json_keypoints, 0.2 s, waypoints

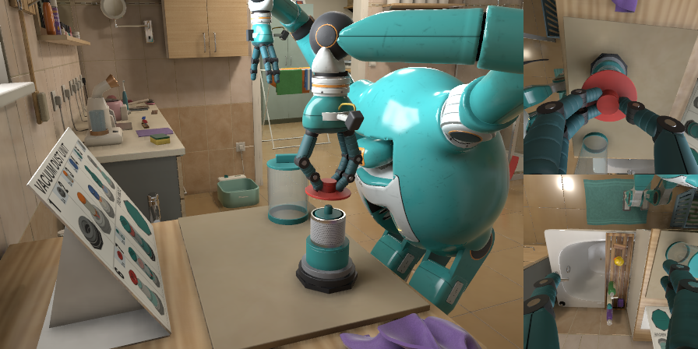R 319 -302 336, 0 0 -100, 0 100 0, 126, tips 0 -75 146, 12 74 147, -12 74 147. L 456 275 197, 2 -1 -100, 100 -8 2, 17, tips 0 16 144, 12 -19 146, -12 -18 146. Base. Camera 814 835 417, -37 -88 -30, -92 40 -3
{"right": {"points": [318.8, -301.9, 456.2, 318.8, -374.8, 336.2, 318.9, -228.7, 336.3], "thumb": [0.0, -74.9, 145.6], "index": [11.5, 73.6, 146.7], "middle": [-11.5, 73.6, 146.7]}, "left": {"points": [454.3, 275.6, 317.3, 474.9, 273.0, 197.6, 437.7, 276.2, 197.0], "thumb": [0.0, 16.3, 144.1], "index": [11.5, -18.8, 146.2], "middle": [-11.5, -17.6, 145.9]}, "base": [0.0, 0.0, 0.000]}

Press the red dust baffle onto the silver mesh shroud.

{"right": {"points": [319.1, -302.1, 456.1, 319.1, -375.1, 336.1, 319.1, -229.0, 336.1]}, "left": {"points": [452.2, 278.7, 315.3, 464.8, 277.1, 195.4, 442.1, 279.0, 195.2], "thumb": [0.0, -6.8, 132.7], "index": [11.5, 0.9, 139.0], "middle": [-11.5, 1.2, 137.8]}, "base": [-0.2, -0.2, 0.000]}
